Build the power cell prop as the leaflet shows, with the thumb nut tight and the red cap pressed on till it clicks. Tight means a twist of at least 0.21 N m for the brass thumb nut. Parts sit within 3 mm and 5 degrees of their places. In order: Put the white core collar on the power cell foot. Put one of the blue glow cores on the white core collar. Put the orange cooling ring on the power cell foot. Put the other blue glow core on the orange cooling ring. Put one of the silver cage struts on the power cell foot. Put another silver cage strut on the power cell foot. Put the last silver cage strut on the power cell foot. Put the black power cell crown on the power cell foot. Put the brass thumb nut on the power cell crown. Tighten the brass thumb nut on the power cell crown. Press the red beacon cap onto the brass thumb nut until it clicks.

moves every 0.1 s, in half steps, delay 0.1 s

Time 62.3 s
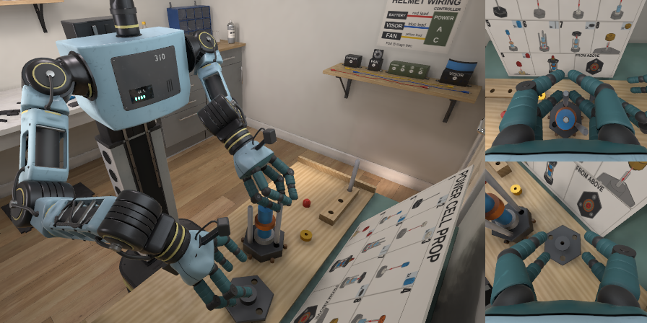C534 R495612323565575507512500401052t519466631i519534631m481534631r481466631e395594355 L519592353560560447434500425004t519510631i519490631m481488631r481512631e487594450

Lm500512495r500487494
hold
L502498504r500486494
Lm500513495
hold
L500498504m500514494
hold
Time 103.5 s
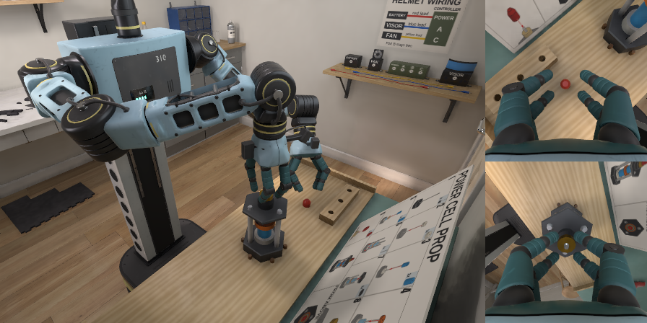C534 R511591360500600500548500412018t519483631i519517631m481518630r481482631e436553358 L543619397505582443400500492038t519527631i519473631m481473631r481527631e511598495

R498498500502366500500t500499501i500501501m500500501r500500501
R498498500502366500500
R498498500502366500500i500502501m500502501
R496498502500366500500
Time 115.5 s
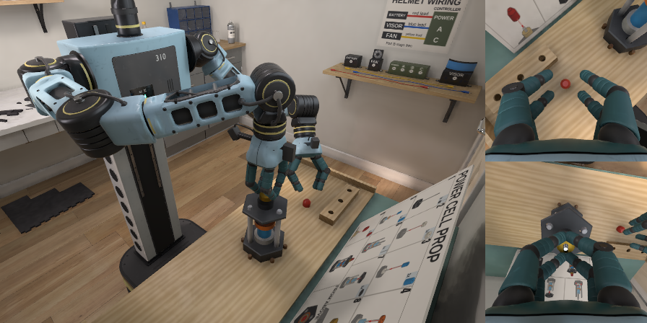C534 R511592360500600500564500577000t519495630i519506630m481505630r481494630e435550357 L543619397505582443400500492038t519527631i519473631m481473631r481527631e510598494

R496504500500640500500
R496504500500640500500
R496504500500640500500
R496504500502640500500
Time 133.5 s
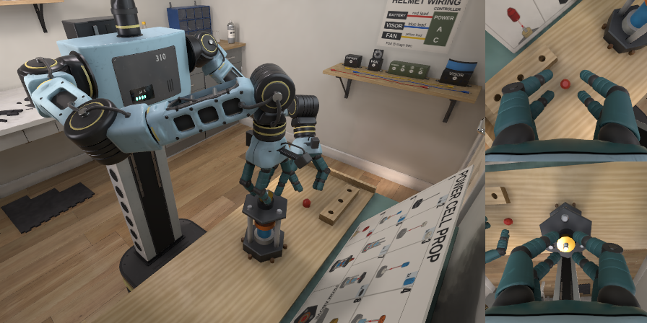C534 R511592360500600500437500422019t519482631i519518631m481517631r481483631e436555358 L543619397505582443400500492038t519527631i519473631m481473631r481527631e510598495

R498498502500362500500
R496498502500362498500e500488496
R496500502500362498500
R496500500500362500500
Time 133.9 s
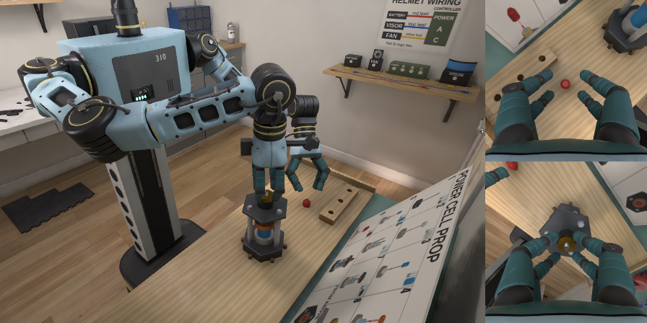C534 R511592360500600500515500401019t519482631i519518631m481517631r481483631e436554358 L543619397505582443400500492038t519527631i519473631m481473631r481527631e510598495

R498498500500362500500
R498498500500362500500
R498498500500360500500e502488500
R496500500500360500500
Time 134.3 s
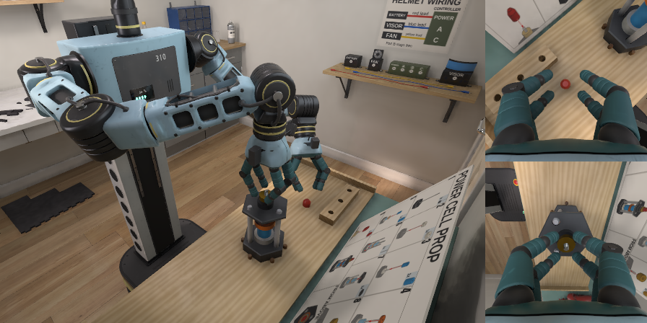C534 R511592360500600500583500445019t519482631i519518631m481517631r481483631e435553357 L543619397505582443400500492038t519527631i519473631m481473631r481527631e510598495

R496500500500362500500
R496498502502362500500
R498498502500362500500
R498498500500362500500e504490502
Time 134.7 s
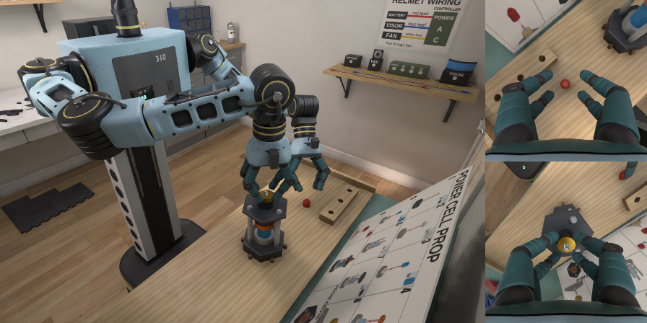C534 R511592360500600500597500525019t519482631i519518631m481517631r481483631e435551357 L543619397505582443400500492038t519527631i519473631m481473631r481527631e510598494

R498500500500362500500
R496498500500362500500
R496500502500362500500
R496498502500360500500
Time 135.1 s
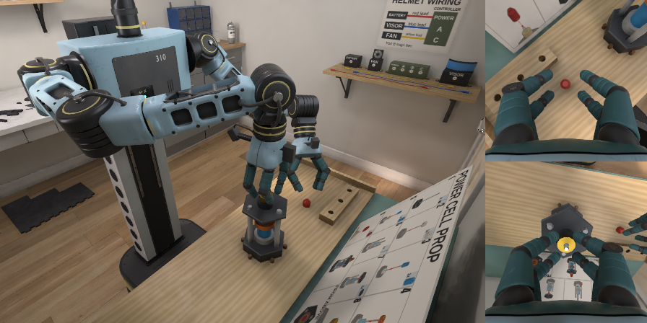C534 R511592360500600500546500589019t519482631i519518631m481517631r481483631e435550357 L543619397505582443400500492038t519527631i519473631m481473631r481527631e510598495

R498500502500360500500e500492502
R498502502500362500500
R498502500500362500500
R496502500500362500500
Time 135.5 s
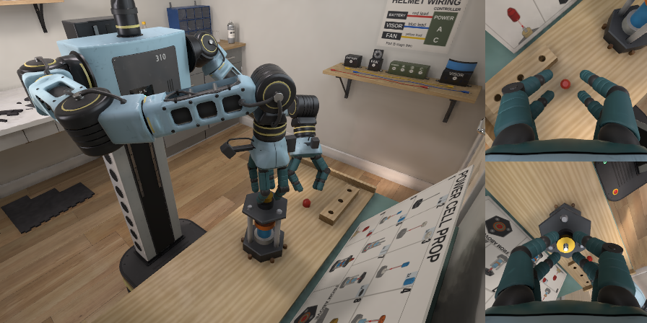C534 R511592360500600500465499594019t519482631i519518631m481517631r481483631e435549357 L543619397505582443400500492038t519527631i519473631m481473631r481527631e510598495

R496502500500362498500
R496502502500370498500
R498502502500408498500
R498500502500452500500
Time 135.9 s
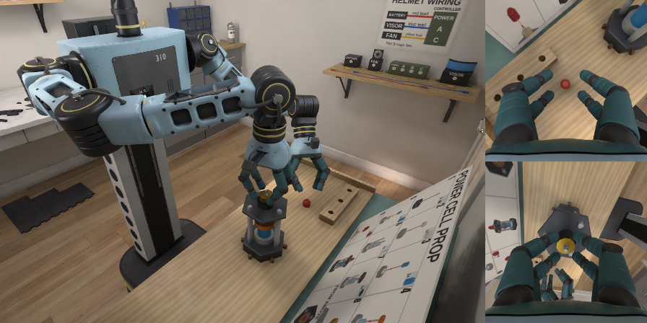C534 R510593360500600500408500539019t519482631i519518631m481517631r481483631e435550356 L543619397505582443400500492038t519527631i519473631m481473631r481527631e510598495

hold
Rt500505500i500494500m500495500r500505500
hold
Rt500505500r500505500
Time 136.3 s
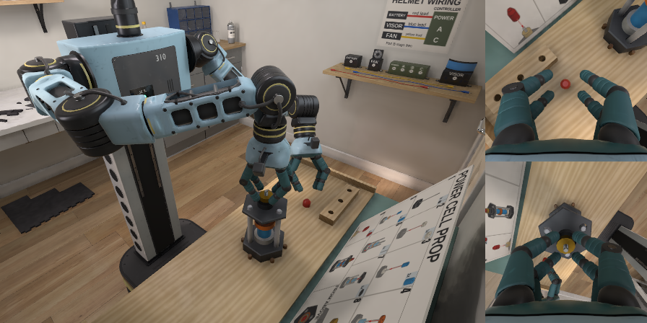C534 R511593360499600500404499527014t519485631i519515631m481516631r481485631e435550357 L543619397505582443400500492038t519527631i519473631m481473631r481527631e510598495

Rt500505500i500494500m500495500r500505500
Rt500505500i500494500m500495500r500505500
Rt500505500i500494500r500505500
Rt500499500i500494499m500495500r500506500
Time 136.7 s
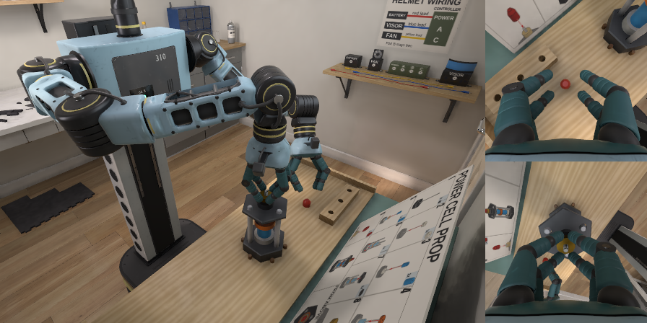C534 R511593360500600500404499528004t519490631i519510632m481510631r481490631e435550357 L543619397505582443400500492038t519527631i519473631m481473631r481527631e510598495

Rt500502499i500497498m500498499r500503499
Rt500506497i500491496m500493497r500508496
Rt500510496i500488494m500489495r500512494
R498500500500506500500i500488494e500492500
R498502500500544500500i500489494m500490495r500511494
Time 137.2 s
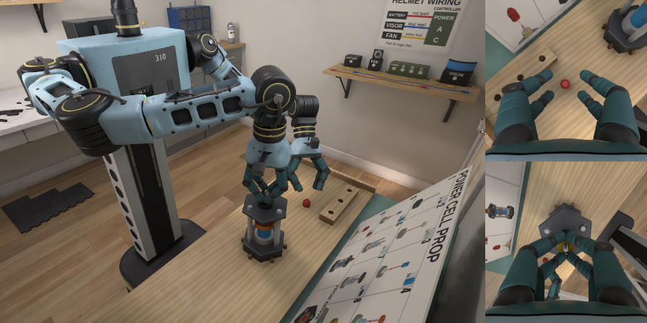C534 R511593360500600500404499528000t519493630i519506630m481507630r481494630e435549357 L543619397505582443400500492038t519527631i519473631m481473631r481527631e510598495

R498502500500586500500t499507497i500488494m500489495r500511494
R496502500500616500500t499508497i500487494m500488494r500512494
R496502500500628500500t499509496i500486493m500487493r500513493
R496502500500632500500
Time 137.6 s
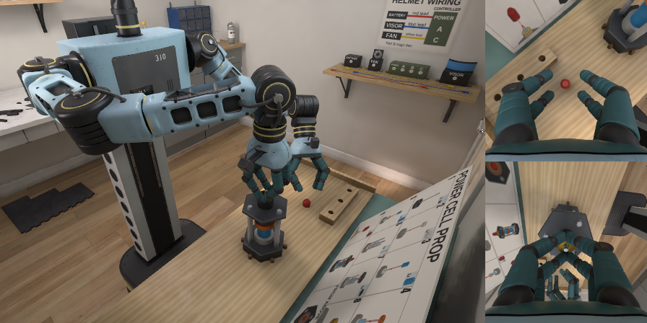C534 R511593360500600500422500563000t519494630i519505630m481506630r481495630e435549356 L543619397505582443400500492038t519527631i519473631m481473631r481527631e510598495

R496502500500632500500e502500500
R496502500500632500500r500513494
R496502500500632500500
R496502500500632500500
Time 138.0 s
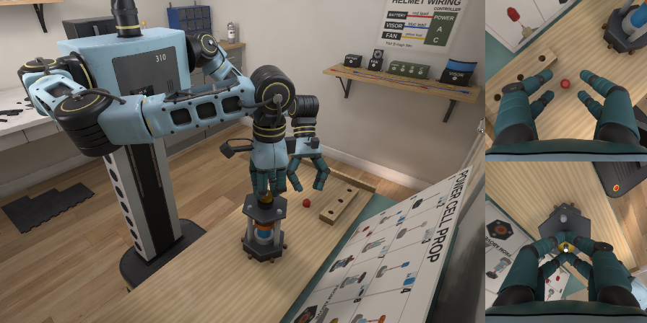C534 R511593360500600500490500599000t519494630i519505630m481506630r481495630e435549356 L543619397505582443400500492038t519527631i519473631m481473631r481527631e510598494

R496502500500632500500
R496502502500632500500
R496502502500632500500
R496502502502632500500
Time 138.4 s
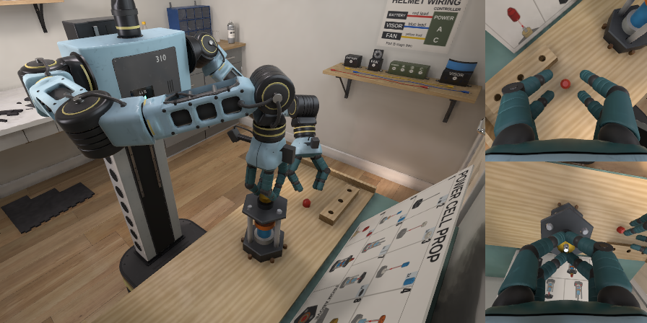C534 R511593360500600500563500577000t518494630i519505630m481506630r481495630e435551356 L543619397505582443400500492038t519527631i519473631m481473631r481527631e510598494

R496502500502632500500e506504504
R496502500502632500500
R496502500500632500500
R496504502500632500500
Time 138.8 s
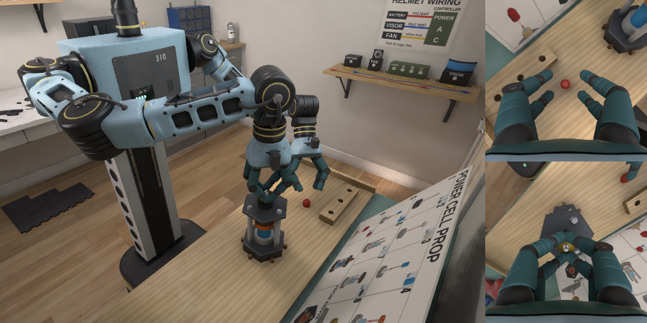C534 R511593360500600500600500509000t518494630i519505630m481506630r481495630e435552357 L543619397505582443400500492038t519527631i519473631m481473631r481527631e510598495

R496504500500632500500e504504502
R496502500500632500500
R496502500500632500500
R496502500500632500500
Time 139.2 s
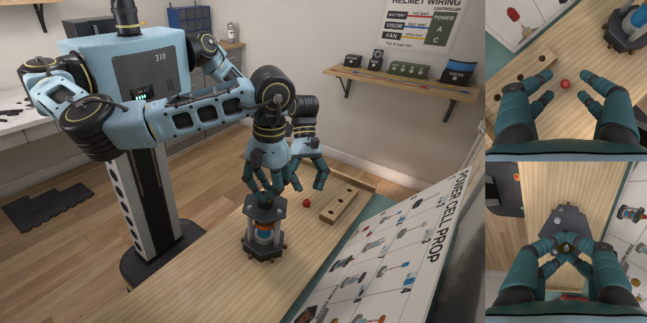C534 R511593360500600500576500435000t518494630i519505630m481507630r481496630e435553357 L543619397505582443400500492038t519527631i519473631m481473631r481527631e510598495

R496502500500632500500
R496504500500632500500e506508504
R496502500500624500500t500508496
R496498500500588500500t500504498i500492496m500492496r500506496
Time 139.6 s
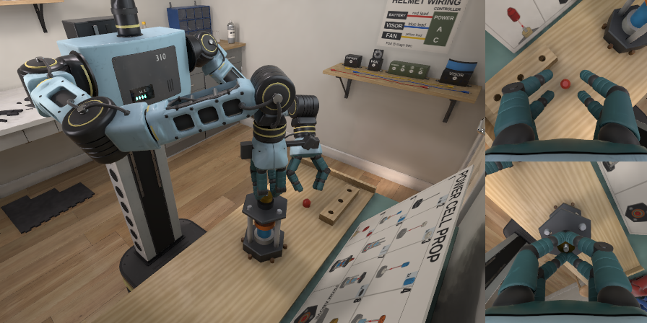C534 R511593360500600500507500400000t518494630i519505630m481507630r481496630e436554358 L543619397505582443400500492038t519527631i519473631m481473631r481527631e510598495

R496494500500538500500t500495500i500504500m500503500r500495500
R496494502500472500500t500490501i500512501m500510501r500488501
R496496502500420500500t500490501i500513501m500510501r500488501
R496498502500388500500m500508501r500491501
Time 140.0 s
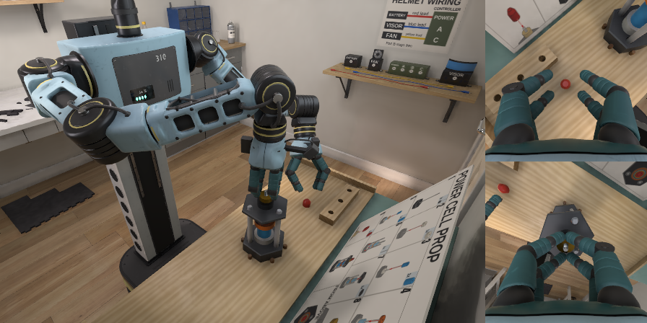C534 R511592360500600500476500403002t519489630i519508630m481509630r481491630e436554358 L543619397505582443400500492038t519527631i519473631m481473631r481527631e510598495

R498498500500378500500e498488500
R498498500500376498500
R498498500500374498500
R496500500500374500500
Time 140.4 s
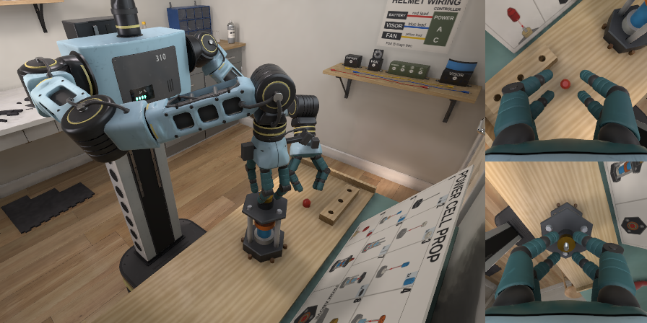C534 R511592360500600500544500410019t519482631i519518631m481517631r481483631e435553357 L543619397505582443400500492038t519527631i519473631m481473631r481527631e510598495

R496502500500374500500
R498504502500374500500
R498504502500374500500e502490500
R498504502500374500500
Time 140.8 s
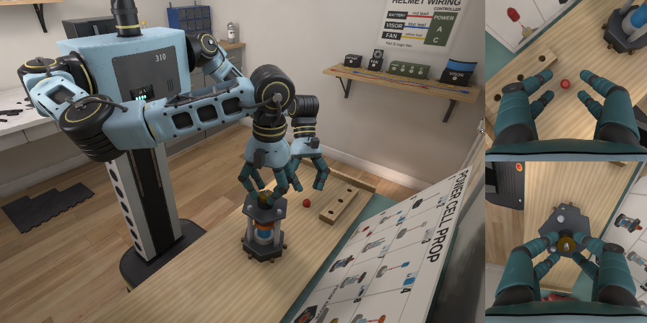C534 R511593360500600500594500465019t519482631i519518631m481517631r481482631e435553357 L543619397505582443400500492038t519527631i519473631m481473631r481527631e510598495

R496502500500382500500
R496500500500418500500
R498500500500458500500
hold
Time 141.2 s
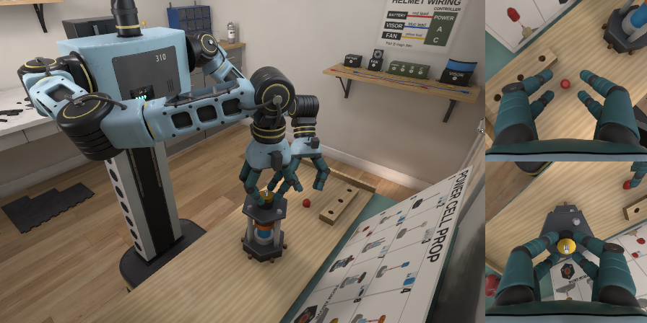C534 R510593360500600500594500533019t519482631i519518631m481517631r481482631e435552356 L543619397505582443400500492038t519527631i519473631m481473631r481527631e510598495

R498498502
hold
hold
hold
Rt500505500i500496500m500495500r500504500
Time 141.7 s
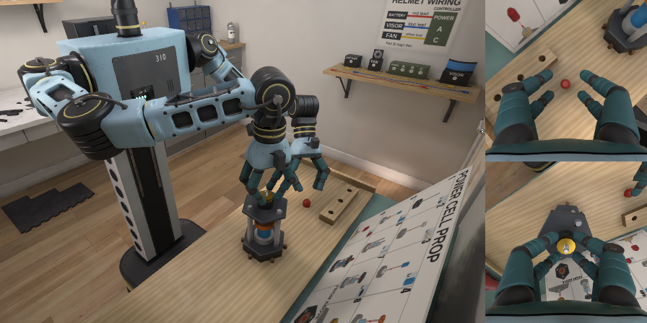C534 R511593360500600500592500538019t519482631i519518631m481517631r481482631e435551357 L543619397505582443400500492038t519527631i519473631m481473631r481527631e510598495

hold
Rt500505500i500496500r500504500
Rt500505500i500496500m500495500r500504500
Rt500505500i500496500m500495500r500504500
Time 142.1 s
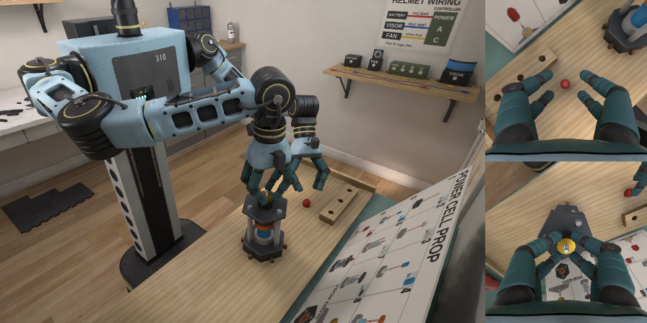C534 R511593360500600500592500538010t519487631i519514631m481513631r481486631e435551357 L543619397505582443400500492038t519527631i519473631m481473631r481527631e510598495

Rt500505500i500496500m500495500r500504500
Rt500500499i500496500m500501500r500504500
Rt500499499i500496500r500499500
Rt500499500i500495500r500499500
Ri500495500
Ri500497500m500499500r500501500
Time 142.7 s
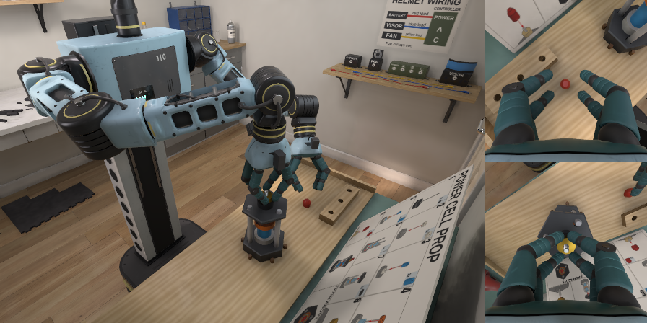C534 R511593360500600500592500538003t519489631i519509631m481512631r481488631e435551357 L543619397505582443400500492038t519527631i519473631m481473631r481527631e510598495

Rt500509496i500487493m500485494r500515494
Rt500518490i500474483m500471484r500528484
Rt500523486i500467475m500465476r500535476
Ri500469477m500470478r500530478
Rr500530479
Rt500500502i500500502m500500502r500500502
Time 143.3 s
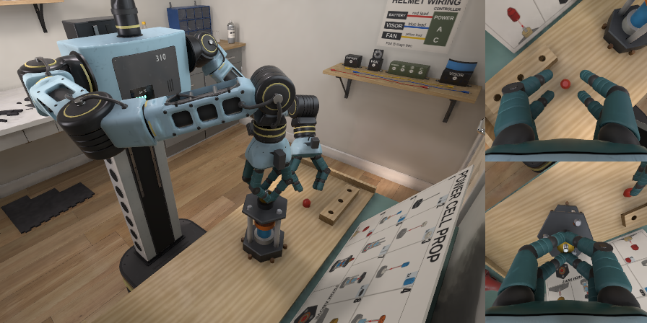C534 R511593360500600500592500538000t519494629i519504629m481505629r481495629e435551357 L543619397505582443400500492038t519527631i519473631m481473631r481527631e510598495

hold
Rt500501502m500499502r500501502
Rt500502499i500496498m500497499r500504498
R498506500t500513494i500481490m500482491r500519490
R498510500t500521487i500469479m500470480r500531479
R496512500500512500500t500524485i500465474m500466475r500535475
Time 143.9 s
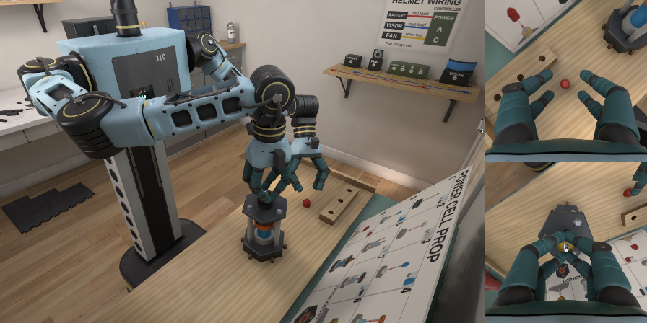C534 R511593360500600500592500538000t519493631i519504631m481505631r481494631e435551357 L543619397505582443400500492038t519527631i519473631m481473631r481527631e510598494

R496510500500532500500r500534475
R496510500502552500500
R496510500502562502500
R496510502500566502500
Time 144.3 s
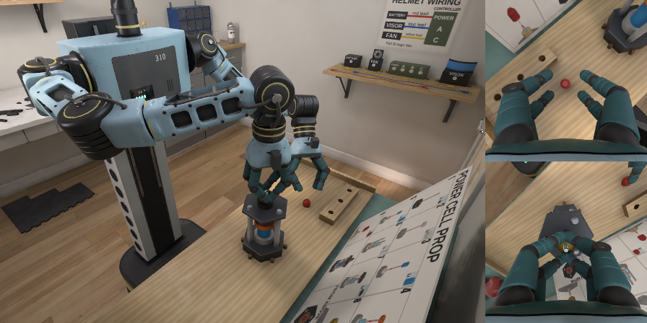C534 R511593360501600500598500519000t519494630i519504631m481503630r481496630e435552357 L543619397505582443400500492038t519527631i519473631m481473631r481527631e510598494

R496510502500566502500
R496510502500566500500e500504500
R496510500502566500500e502502500
R496510500502566500500
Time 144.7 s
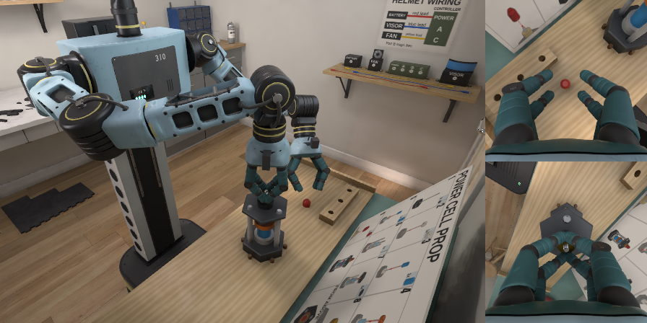C534 R511593360500600500598500481000t519494630i519503631m481504630r481496630e435552357 L543619397505582443400500492038t519527631i519473631m481473631r481527631e510598494

R498510500502568500500
R498510500500568500500
R498510500500568500500
R496510500500566500500
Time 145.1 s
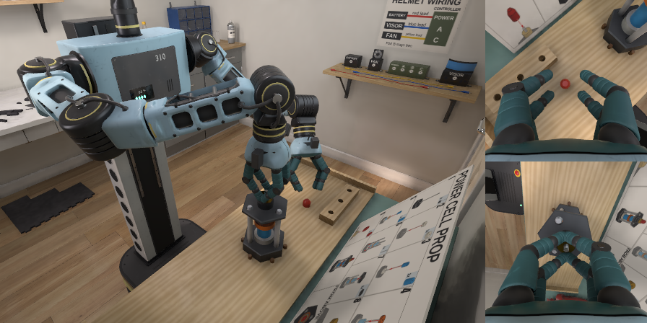C534 R511593360500600500583500444000t519494630i519503631m481504630r481496630e435552357 L543619397505582443400500492038t519527631i519473631m481473631r481527631e510598494

R496510500502566500500
R498510500502560500500
R498510500500546500500
R496510500500534500500
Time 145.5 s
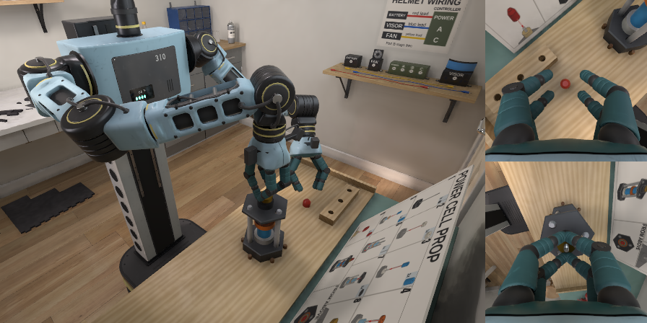C534 R511593360500600500557500418000t519494630i519503630m481504630r481497630e436553357 L543619397505582443400500492038t519527631i519473631m481473631r481527631e510598494

R496510500500526500500
R496510500502524500500
R498500500500500500500
hold
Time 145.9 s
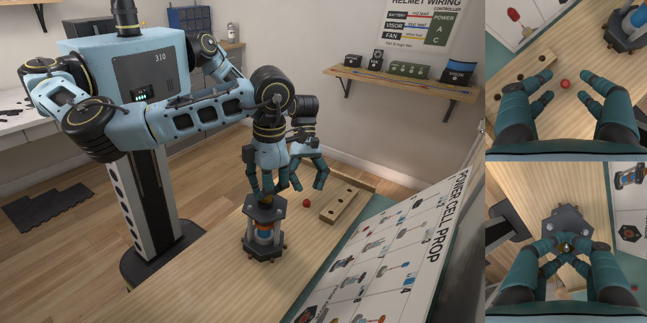C534 R511593360500600500545500411000t519494630i519503630m481504630r481497630e436554357 L543619397505582443400500492038t519527631i519473631m481473631r481527631e510598494

hold
hold
hold
R496498500 L498502500t500499500i500502500m500501500r500498500
R494484497500504498500t500519488i500471479m500471479r500527480 L499512494t500497499i500505499m500504499r500496499
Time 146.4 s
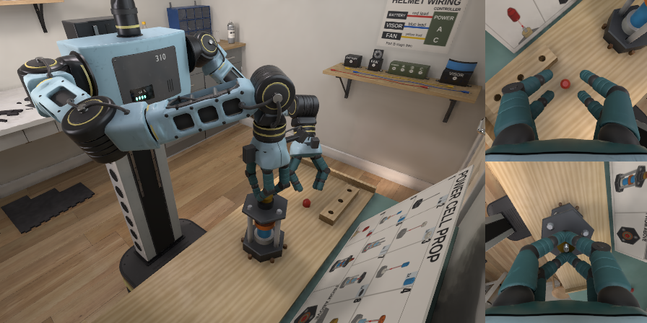C534 R511593360500600499549500413000t519494630i519503631m481505631r481497630e436554358 L543619397505582443400500492038t519527631i519473631m481473631r481527631e510598494

R487466493501506494500t500506496i500489492m500489492r500510493 L499524488t500493498i500511497m500510498r500489497
R471450485503514484500t500491500i500509499m500509499r500490500 L500534482t500497499i500504499m500503499r500496499
R454442478504520476500t500487501i500515500m500515500r500485501 L500538482t500500501i500498501m500499501r500502501
R436454470505528470500m500513501 L498538482i500495501
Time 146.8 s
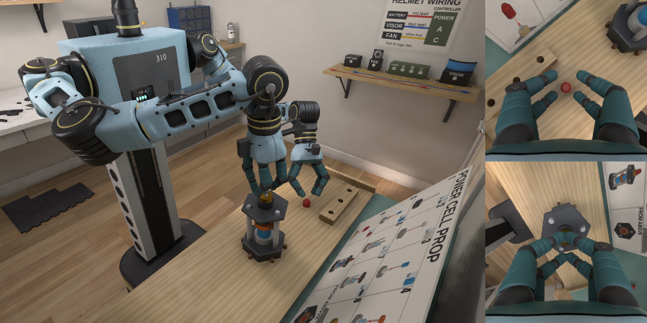C534 R508587359505600500545498411000t519490630i519506629m481508630r481493629e433553355 L544623395505582443400500492026t519522630i519480630m481479630r481520630e510599493

R427464464505530468500 L498534482
R421474461507532468500 L499522488
R419480461507532466500t500495500i500506500m500505500r500494500e384526452
R419484463507532466500e377524461
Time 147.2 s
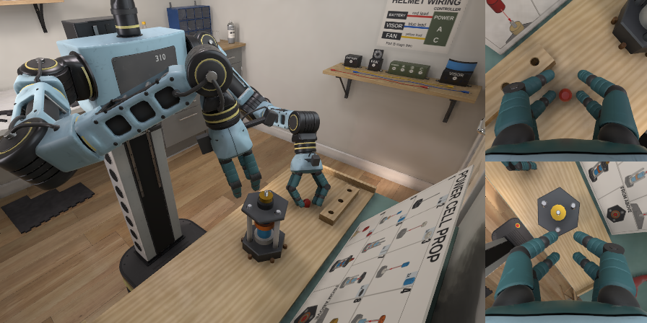C534 R497581353525597500527493404021t519481631i519519631m481519631r481481631e416557344 L544629392505582443400500492032t519524631i519476631m481476631r481524631e508600491

R417488463507532466500e370520471
R417492461507530468500e363514480
R417496461507530468500e360510492
R417500463507532466500
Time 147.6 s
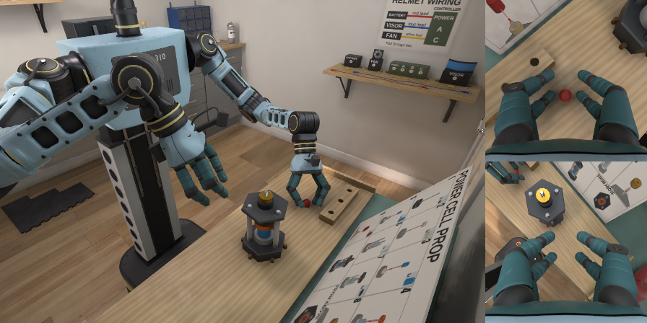C534 R483579346544590496507493400030t519477631i519523631m481523631r481477631e393561338 L544629392505582443400500492032t519524631i519475631m481475631r481524631e508599491

R417502465507532466500
R419504465507530468500
R423506467506526472500
R434512472504520478500 Lr500501500
